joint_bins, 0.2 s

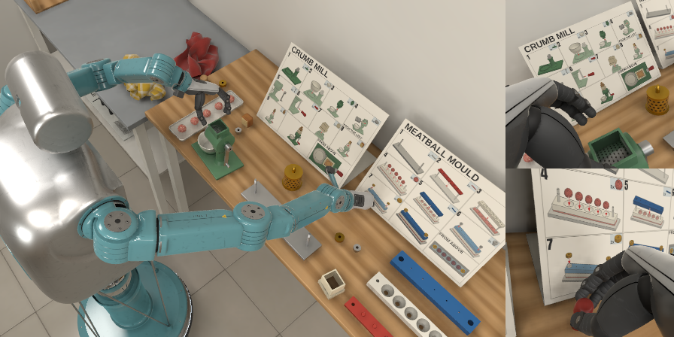R joints 79 31 -103 30 79 -25 71, 715 -414 905, 33 31 -89, 69 -72 0, 14, tips 15 32 124, 25 59 125, 6 62 125. L joints 65 25 -53 112 45 -84 70, 500 15 1089, -4 -41 -91, -100 10 0, 66, tips 15 -6 124, 24 -87 126, 6 -87 125. Torso joints 358. Base. Camera -13 -752 2150, 37 42 -83, 76 -65 1

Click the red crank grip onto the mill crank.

135 135 124 143 118 123 141 0 128 128 128 128 128 128 128 128 128 128 128 128 128 128 128 128 176 128 128 128 128 128 128 128 128 128 128 128 128 128
